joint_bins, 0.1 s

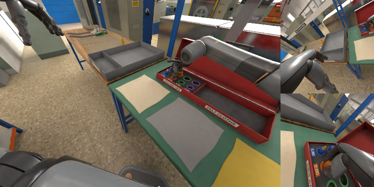R joints 84 49 -68 75 -109 65 -141, 685 -67 57, 0 0 -100, 99 13 0, 16, tips 17 31 123, 25 61 124, 6 66 125, -14 43 56. L joints -23 97 71 109 102 -98 23, 412 445 322, 0 0 -100, -100 0 0, 96, tips 17 13 122, 29 -106 123, 6 -107 125, -18 -107 121. Torso joints 462. Base. Head 14 46. Camera 129 20 418, 68 17 -72, 25 -97 0

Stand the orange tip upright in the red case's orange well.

128 128 128 128 128 128 128 4 128 128 128 128 128 128 128 128 128 128 128 128 128 128 128 128 128 128 128 255 128 128 128 128 128 128 128 128 128 128 128 128 128 128 128 128 128 128
